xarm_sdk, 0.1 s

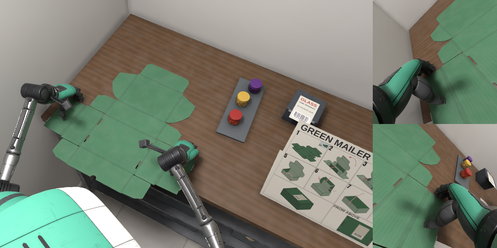R 516 27 18, -7 0 -100, 100 0 -7, 81, tips 15 -2 125, 21 95 125, 4 93 125, -12 96 122, -28 97 106. L 525 476 17, -5 -1 -100, -100 0 5, 81, tips 15 2 124, 21 -96 126, 4 -91 125, -12 -97 122, -28 -97 106. Base. Camera 39 -180 1124, 48 19 -85, 45 -89 5
right.set_servo_cartesian([516.5, 26.9, 17.6, -175.8, -0.2, 90.0])
right.set_gripper_position(720)
right.move_thumb(15.0, -2.4, 124.5)
right.move_index(21.3, 94.7, 125.0)
right.move_middle(3.7, 93.1, 124.9)
right.move_ring(-12.4, 96.4, 121.6)
right.move_little(-28.2, 96.7, 106.3)
left.set_servo_cartesian([524.8, 476.3, 16.9, 176.9, -0.5, -89.8])
left.set_gripper_position(715)
left.move_thumb(15.0, 2.3, 124.5)
left.move_index(21.0, -96.1, 125.9)
left.move_middle(3.9, -90.6, 125.2)
left.move_ring(-12.4, -96.6, 121.5)
left.move_little(-28.2, -96.7, 106.3)
base.move(0.0, 0.0, 0.0)

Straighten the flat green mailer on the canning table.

right.set_servo_cartesian([516.9, 26.8, 16.5, -175.6, -0.2, 89.9])
right.set_gripper_position(737)
right.move_thumb(15.2, -2.0, 124.2)
right.move_index(21.0, 95.2, 125.4)
right.move_middle(4.2, 95.5, 125.5)
right.move_ring(-12.4, 96.2, 121.6)
right.move_little(-28.2, 96.8, 106.3)
left.set_servo_cartesian([524.7, 476.1, 14.7, 176.5, -0.6, -89.8])
left.set_gripper_position(733)
left.move_thumb(15.1, 2.6, 124.4)
left.move_index(21.0, -95.8, 125.5)
left.move_middle(3.9, -94.8, 125.2)
left.move_ring(-12.4, -96.5, 121.6)
left.move_little(-28.2, -96.8, 106.3)
base.move(0.0, 0.1, 0.0)
